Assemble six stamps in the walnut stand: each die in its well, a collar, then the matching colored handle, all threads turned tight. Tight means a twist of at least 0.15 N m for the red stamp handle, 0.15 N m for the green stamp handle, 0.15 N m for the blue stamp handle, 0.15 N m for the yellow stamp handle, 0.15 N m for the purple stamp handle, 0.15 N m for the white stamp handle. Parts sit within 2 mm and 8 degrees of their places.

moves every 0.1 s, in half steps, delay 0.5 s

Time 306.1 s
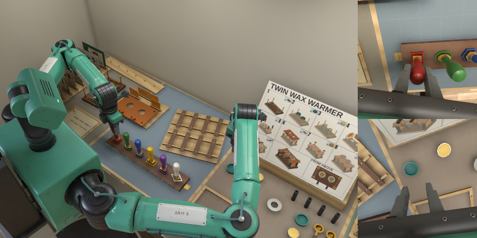C546 R554754452500600500570500429032e538717361 L427768492501600500558500419025e370717564

L496498500502530501500
L497498501502530501500e499494502
L497498501500530500500
L497498501500530500500
L497498501502528501500
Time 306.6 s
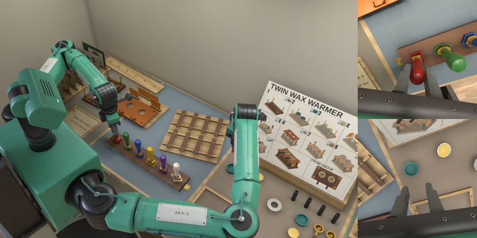C546 R554754452500600500570500429032e538717361 L427768492501600500534500406025e370718565

L498498499502522501500
L498498499502514501500
L497498501500496500500
hold
hold
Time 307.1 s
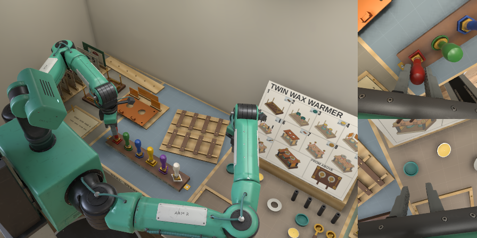C546 R554754452500600500570500429032e538717361 L427768492500600500507500400025e370718565

hold
hold
L498498499500500500513
hold
hold
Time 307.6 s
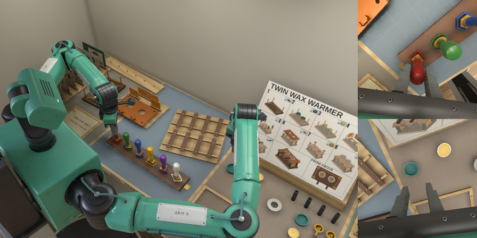C546 R554754452500600500570500429032e538717361 L427768492500600500505500400025e370718565

hold
L496492498
L496466498
L498436499
L498414499
L498410499500500500532e500448496
L498428499e498452495
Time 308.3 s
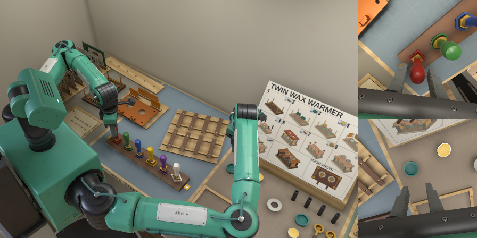C546 R554754452500600500570500429032e538717361 L427768492500600500505500400038e370718565

L496450500e497470496
L496476500
hold
hold
hold
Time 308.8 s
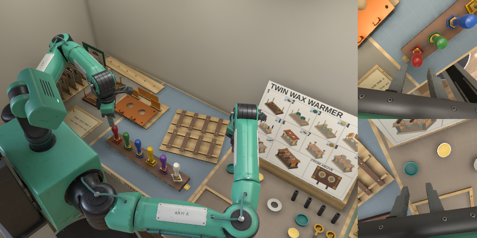C546 R554754452500600500570500429032e538717361 L427747492500600500505500400068e370705563

L498498499
hold
hold
hold
hold
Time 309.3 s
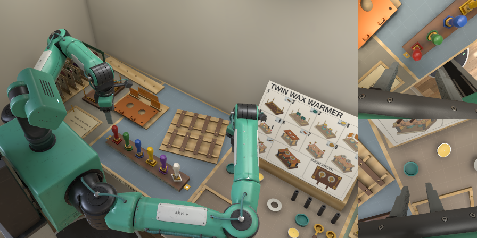C546 R554754452500600500570500429032e538717361 L427744492500600500505500400070e370704563

hold
hold
hold
hold
hold
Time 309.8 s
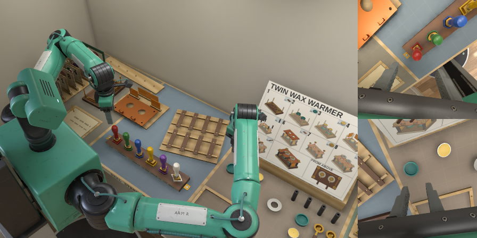C546 R554754452500600500570500429032e538717361 L427744492500600500505500400070e370704563

done
